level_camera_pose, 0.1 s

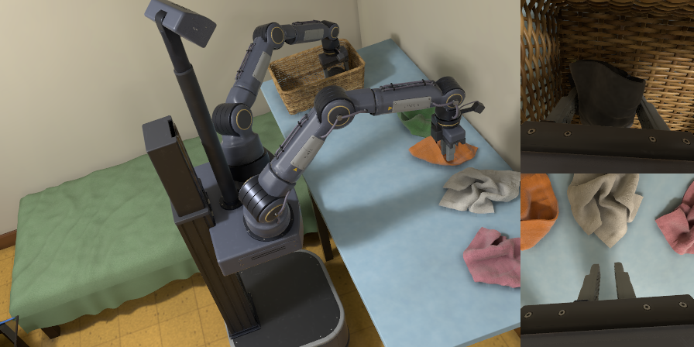R 298 1189 1202, 0 100 -1, 26 -1 -97, 20. L 25 1368 1939, 4 100 1, -97 4 -25, 75. Base. Camera 2201, -15 68 71, 98 22 0
R575797550500600499526499403020 L506842735504600501403504475075 B500500500

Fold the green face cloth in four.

L506840735505600501403505475075
